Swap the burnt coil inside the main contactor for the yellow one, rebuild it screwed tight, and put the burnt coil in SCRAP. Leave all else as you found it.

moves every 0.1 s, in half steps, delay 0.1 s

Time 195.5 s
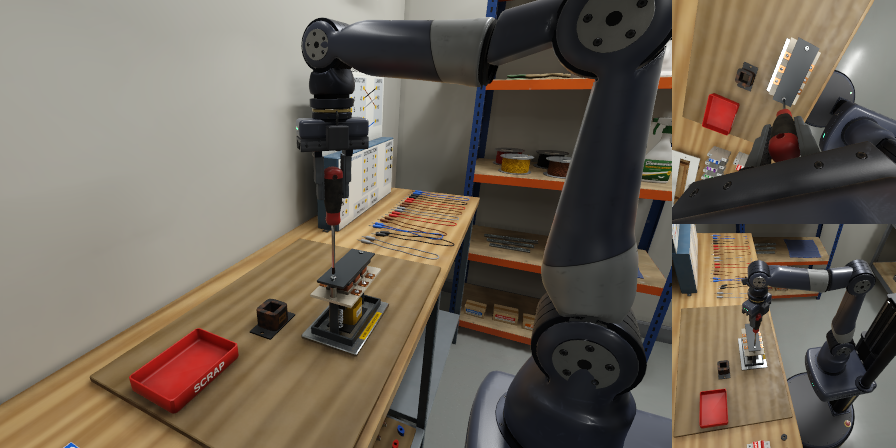C521 R496545392500600501597500526031e568486346

hold
R500508500500500500500
R500516500500508500500
R502512500500548500500
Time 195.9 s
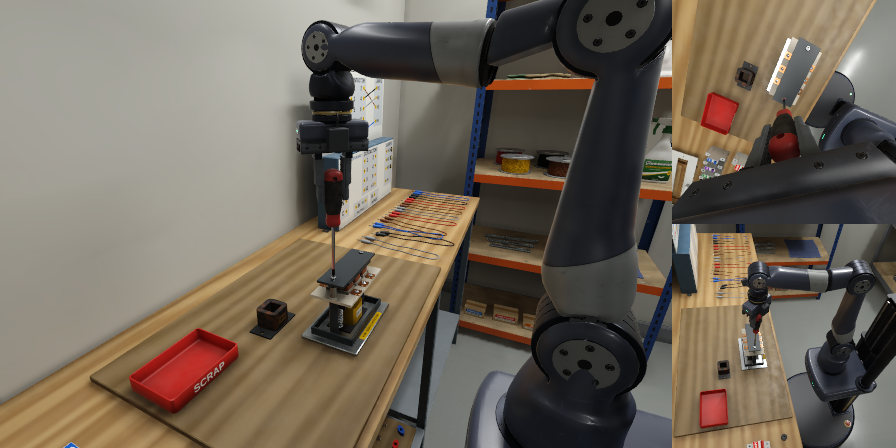C521 R496546392500600501597500523032e568486346

R502508500500590500500
R502508500500612500500
R500508500498616500500
R500508500498616500500
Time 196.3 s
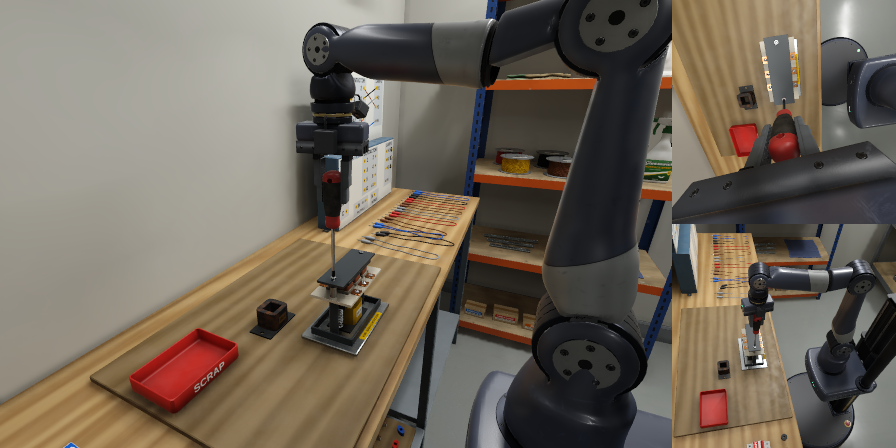C521 R497546392500600501587501450031e568486346

R500508500498616500500
R500508500500616500500
R500508500500618500500
R500508500498618500500
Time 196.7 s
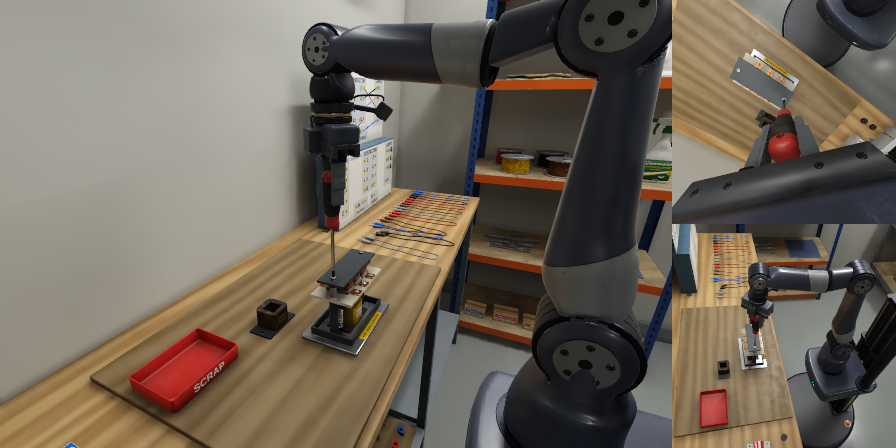C521 R497546391500600501517501401031e568486346

R500508502498614500500
R500506500500616500500
R500506500500616500500
R500506500500618500500
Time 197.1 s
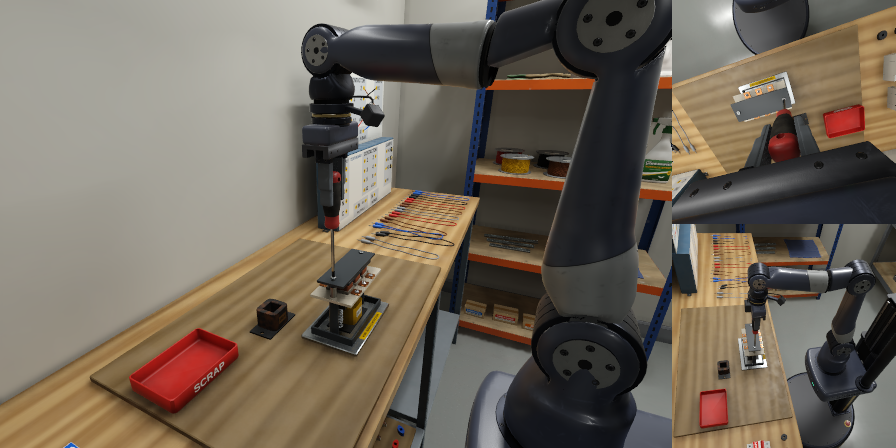C521 R496546391500600500444500417031e568486346

R500506502498616500500
R500506502498614500500
R500506500500618500500
R500506500500616500500
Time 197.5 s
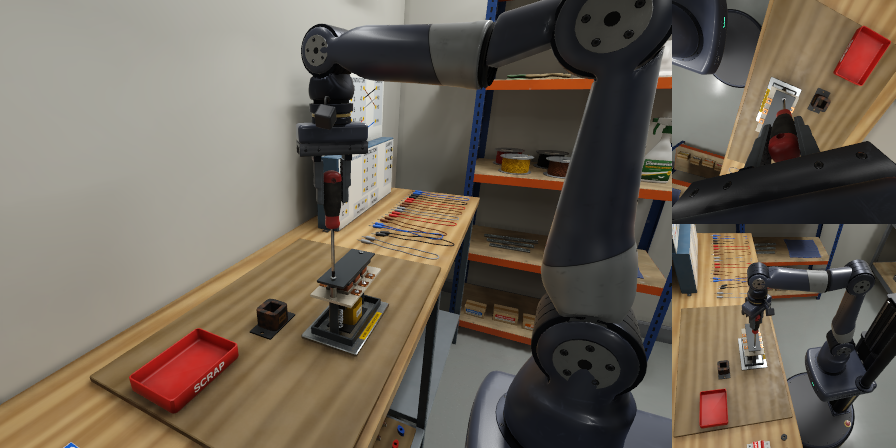C521 R496546391500600500400500500031e568486347

R502506502500616500500
R502506502498614500500
R502506502500616500500
R500506500500616500500
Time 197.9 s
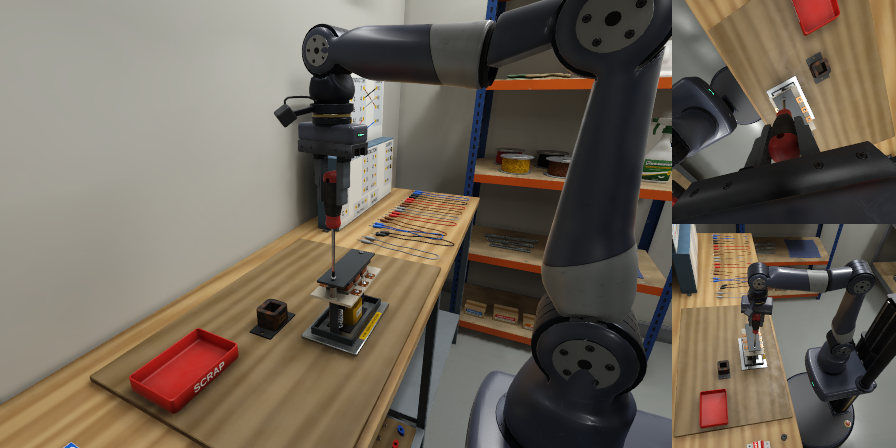C521 R496546392499600500428500569031e568486347

R500504500500606500500
R502496500500566500500
R502488500498518500500
R500486500500458500500
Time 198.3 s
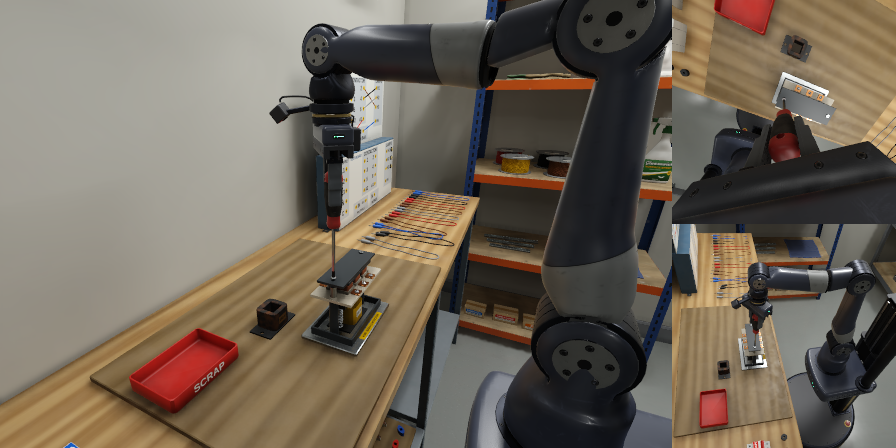C521 R496545391500600500480500598031e568486346

R500494500500410500500
R502498500500388500500
R502500500500386500500
R502500500500386500500
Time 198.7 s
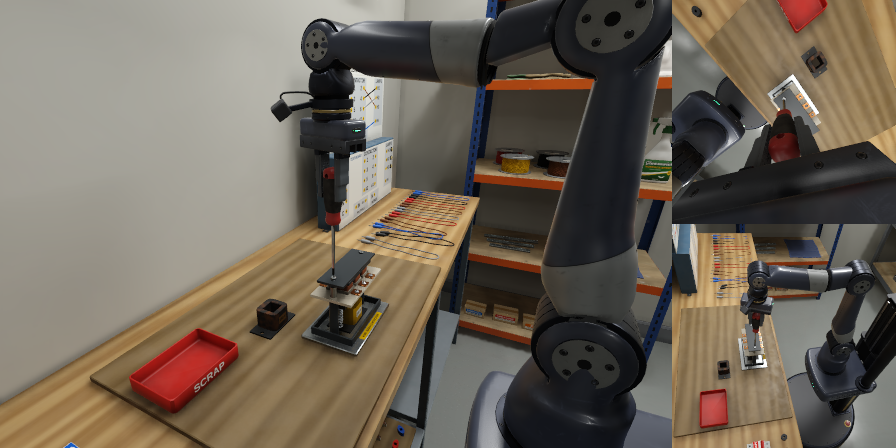C521 R496545392500600500418500557031e568486347

R502498500500384500500
R502498500500386500500
R502500500500386500500
R502500500500384500500
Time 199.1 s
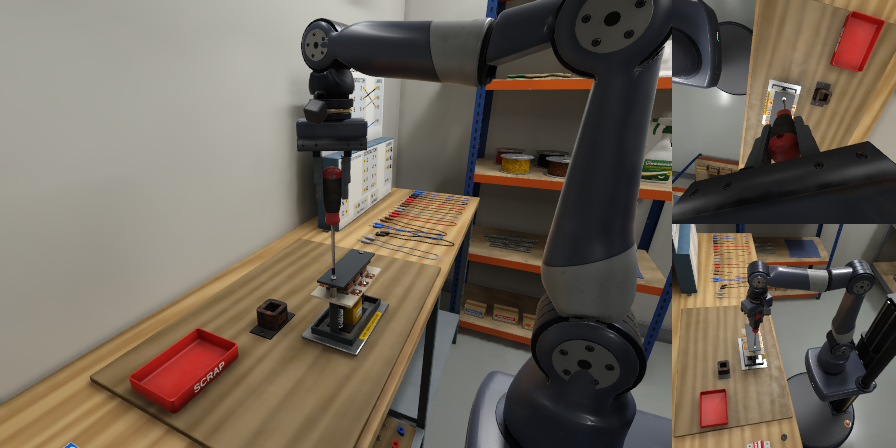C521 R496545391500600500404500473031e568486347

R502498500500386500500
R502498500500386500500
R502500500500386500500
R500500500500384500500
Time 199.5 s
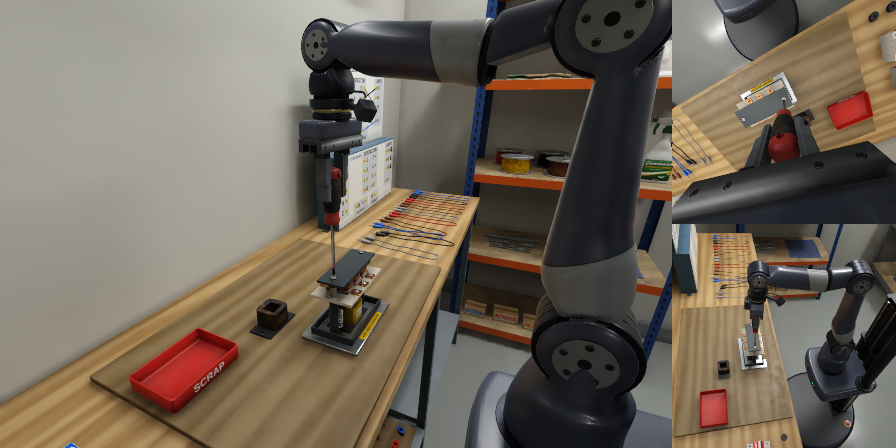C521 R497545392500600500458500409031e568486347

R500498500500384500500
R502498500502386500500
R502500500502386500500
R502500500500384500500
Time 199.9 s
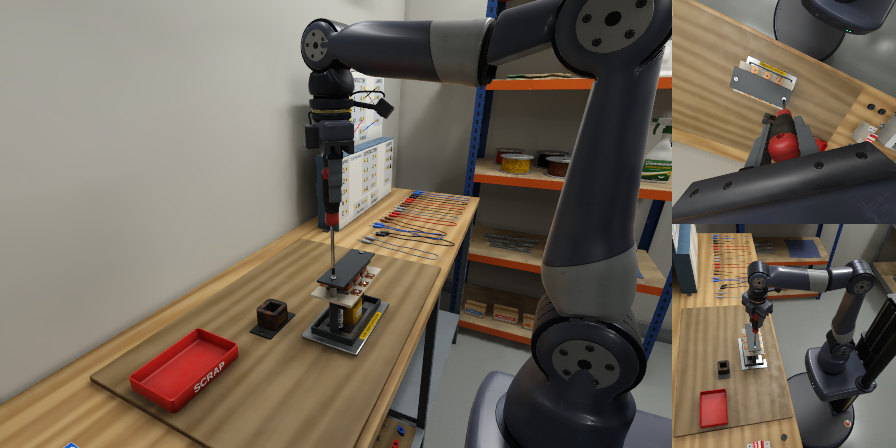C521 R496545391500600501543500410031e568486346

R502498502500384500500
R502498502500386500500
R502498500500386500500
R500500500500386500500
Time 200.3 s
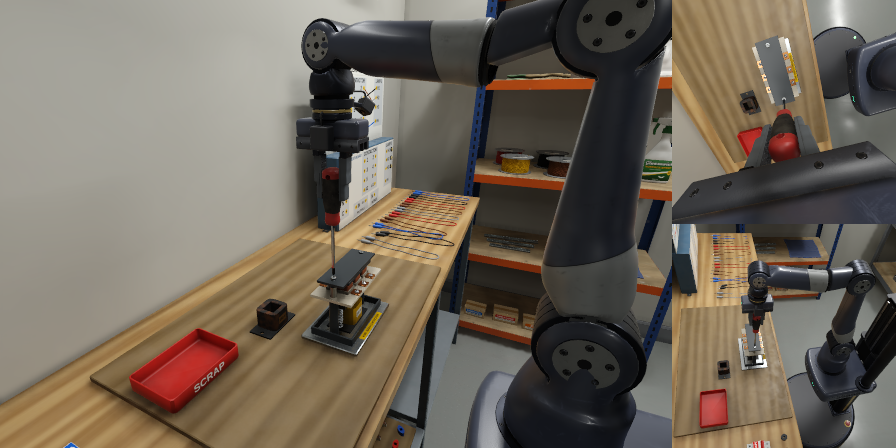C521 R497545392500600500597500475031e568486346

R500500500500394500500
R500500500500434500500
R502498500
R502498500500496500500
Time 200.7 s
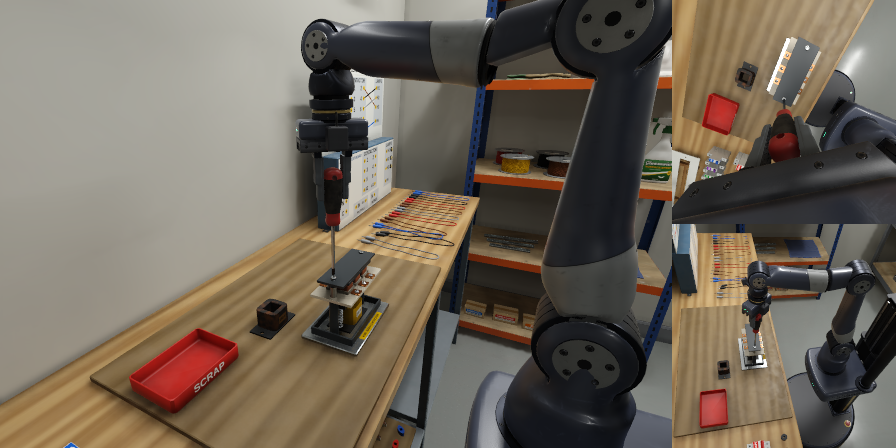C521 R496545392500600500597500526031e568486346

hold
R502500500
R502508500
R502516500500508500500
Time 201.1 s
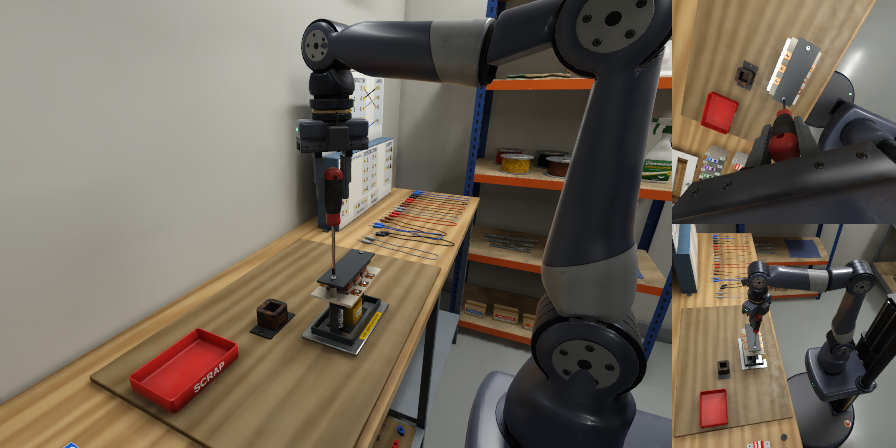C521 R497546392500600500597500526031e568486346

R500512500500548500500
R502506500500592500500
R502506500500612500500
R502506500500616500500
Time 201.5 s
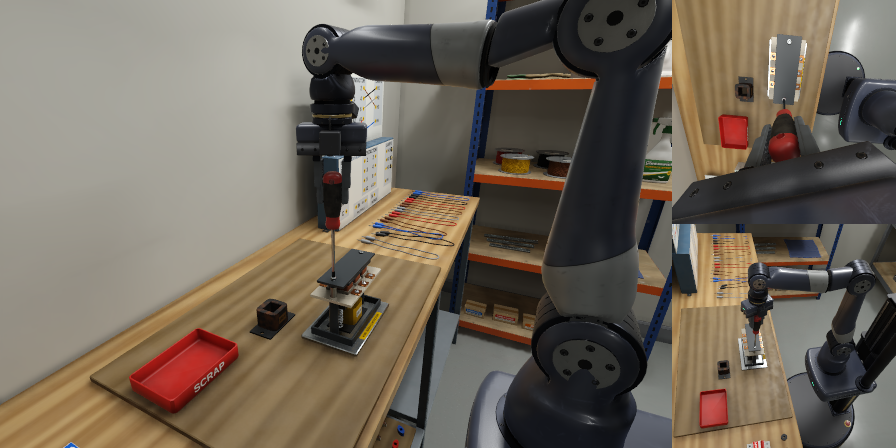C521 R497547392500600500598500480031e568486346

R500506500500614500500
R500506500500618500500
R500506500500616500500
R500506502498616500500
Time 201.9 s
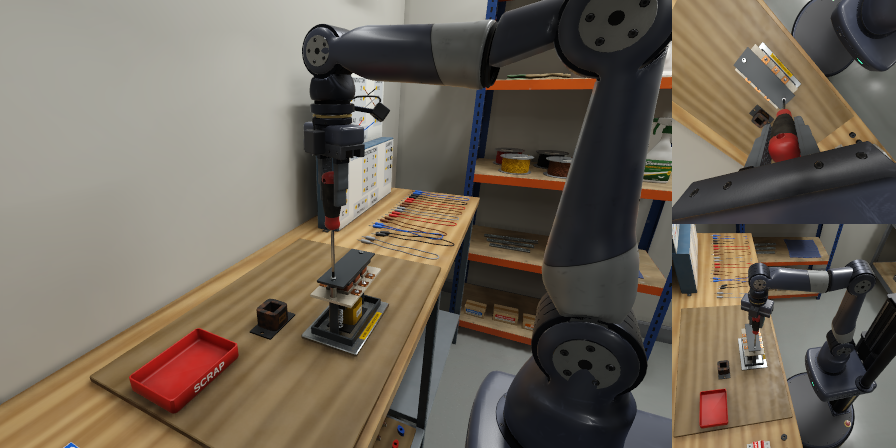C521 R497547391500600501538501408031e568486346

R500506502498616500500
R500506500500618500500
R500506500500618500500
R500506500500618500500
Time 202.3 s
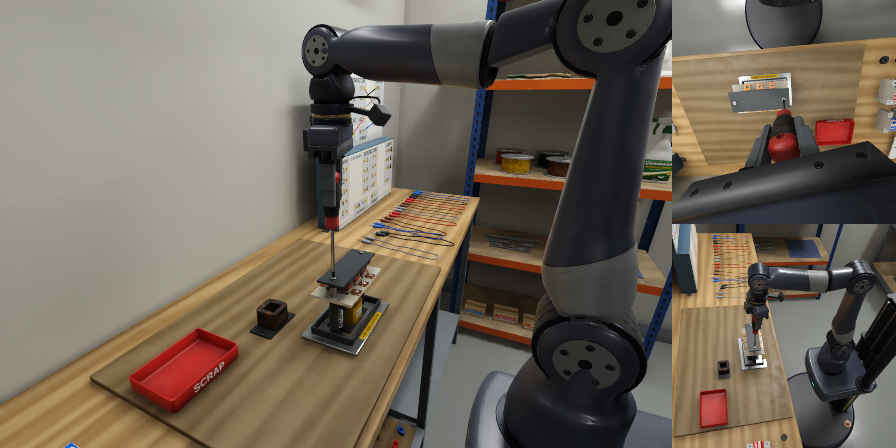C521 R496547391500600500454500411031e568486346

R500506502498618500500
R500506500498616500500
R500506500500614500500
R500506500500616500500
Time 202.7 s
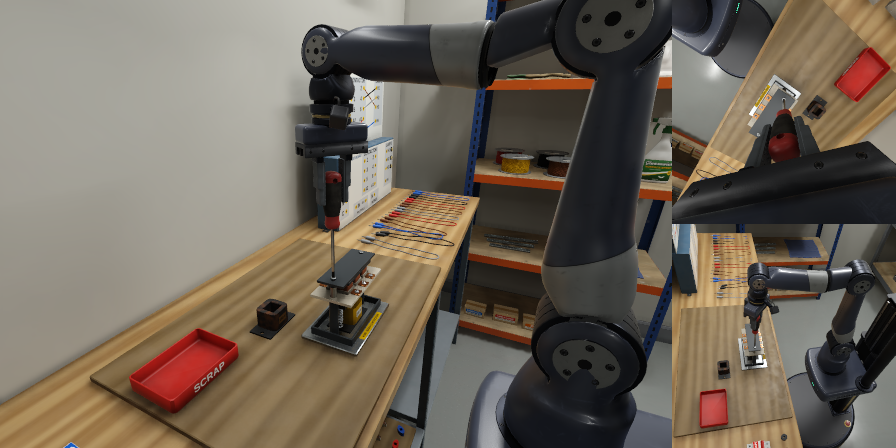C521 R496547391500600500402500479031e568486346

R502506502498616500500
R502506502498616500500
R500506500500616500500
R500506500500618500500
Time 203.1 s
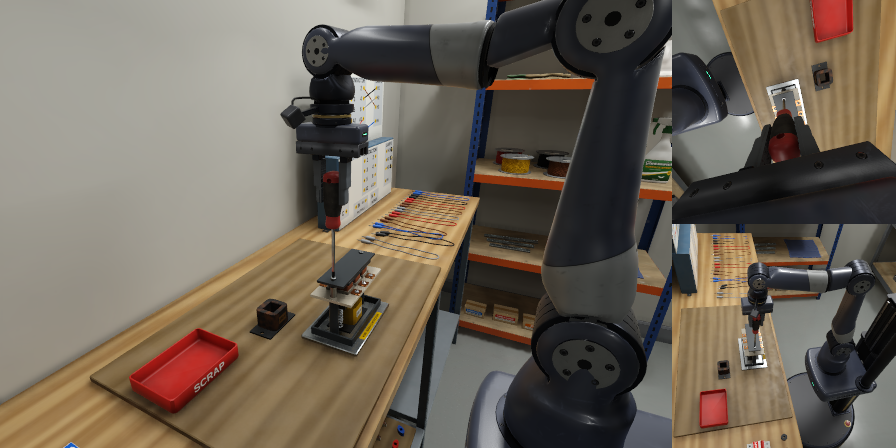C521 R496547392500600500420500561031e568486346

R500506500498616500500
R502504502498610500500
R502496500500568500500
R500488500500516500500
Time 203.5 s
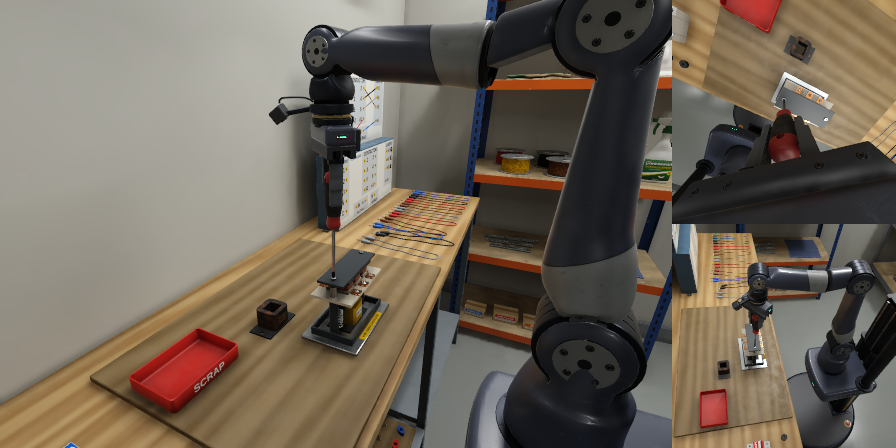C521 R496547392500600500478500598031e568486347

R500486500500456500500
R500494500500410500500
R502498500500390500500
R502500498500386500500
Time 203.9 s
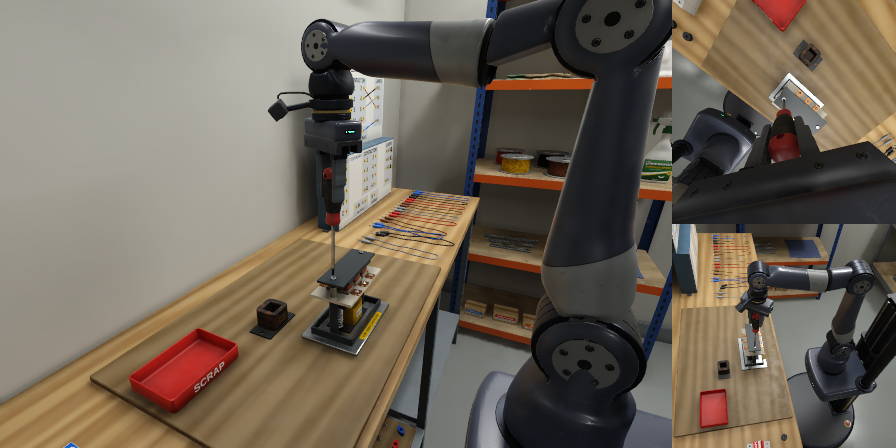C521 R496545392500600500432500573031e568486347

R502500498500384500500
R502498500500384500500
R502498500500384500500
R502500500500386500500
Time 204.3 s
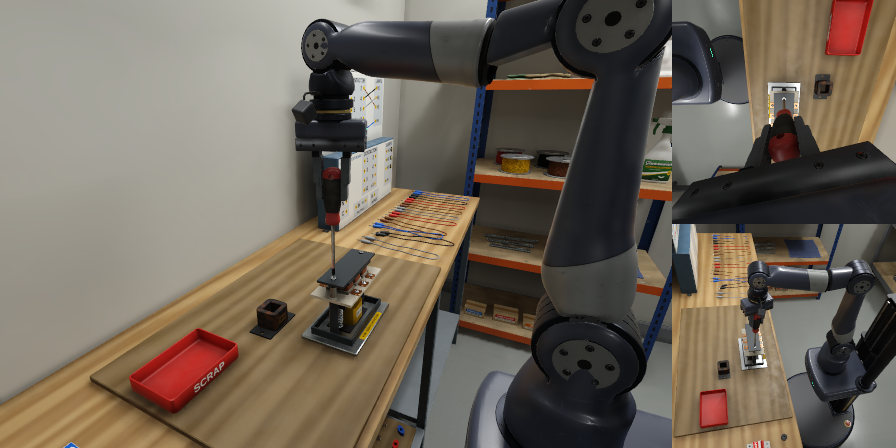C521 R496545391500600500400500495031e568486347

R502500500500386500500
R502498500500386500500
R502498500500384500500
R502500500500386500500
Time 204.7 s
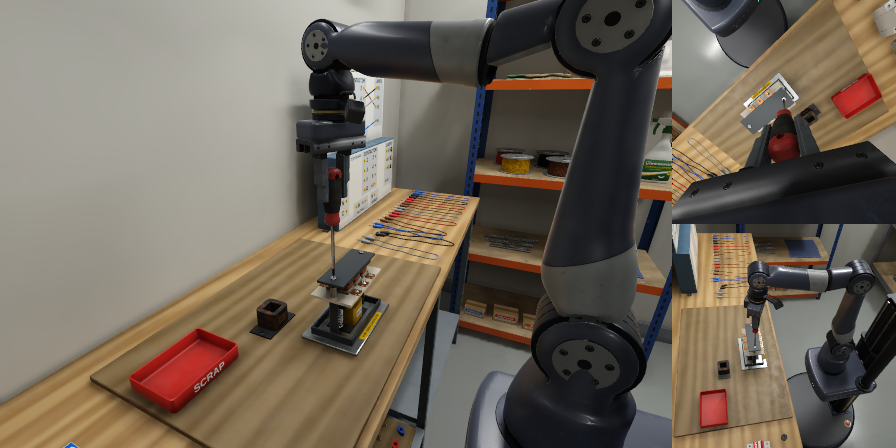C521 R496545391500600500431500428031e568486347

R502500500500384500500
R502498500502386500500
R502498500502386500500
R502500500500384500500
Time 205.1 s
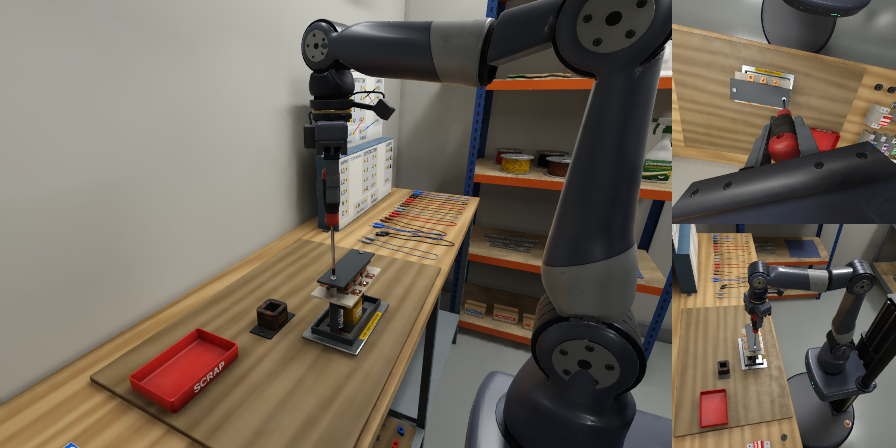C521 R497545391500600500521500402031e568486346

R500500502500382500500
R500498502500386500500
R502498500500386500500
R502500500500386500500
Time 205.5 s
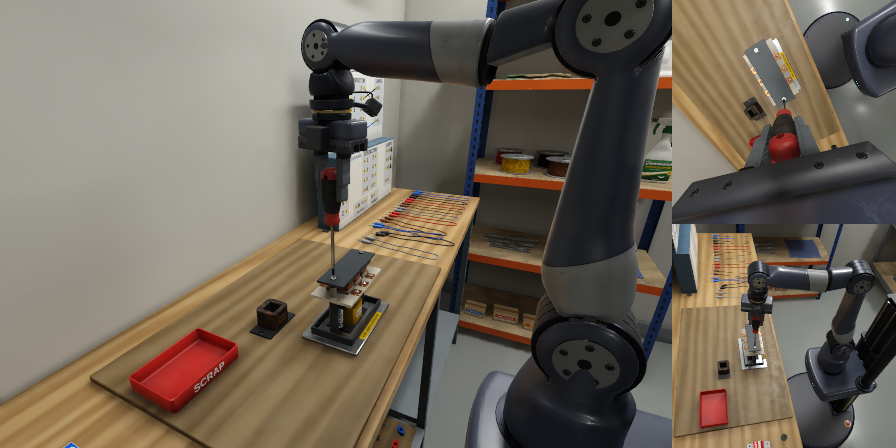C521 R496545392500600500584500445031e568486347

R500500500500386500500
R500498500500394500500
R502498500500432500500
hold
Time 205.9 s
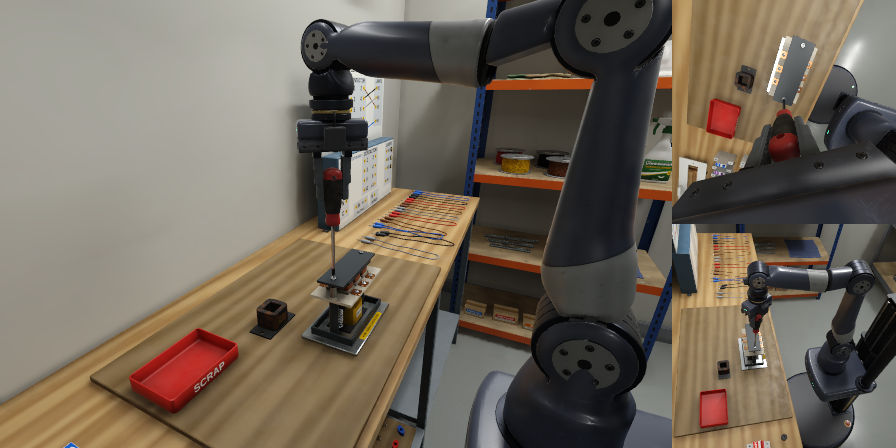C521 R496545392500600500597500524031e568486347

hold
R500498500500500500500
R500500500
R502510500
R502516500500508500500
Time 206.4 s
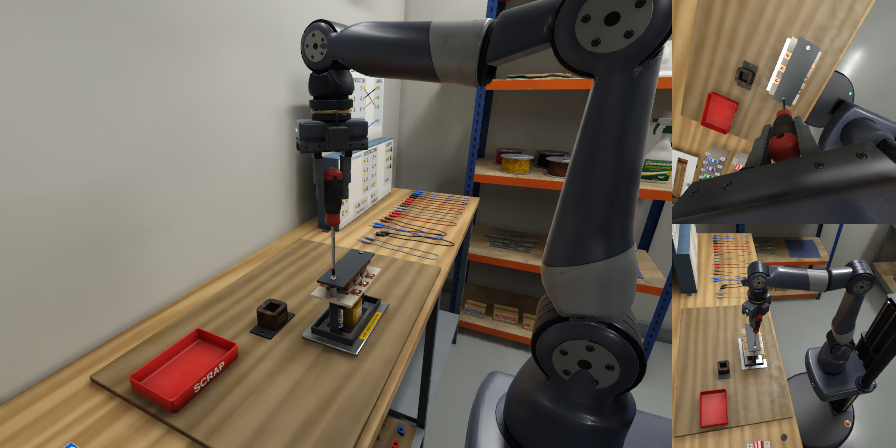C521 R496546392500600500597500526031e568486347

R502512500500548500500
R502504500500590500500
R502504500500612500500
R500506500500616500500
